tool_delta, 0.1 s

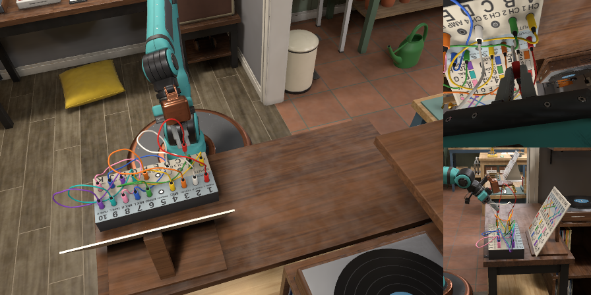R -151 768 714, 24 72 -65, 94 -1 33, 12. Camera 1726, -4 74 67, 100 6 0

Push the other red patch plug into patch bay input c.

R518478506492488492488
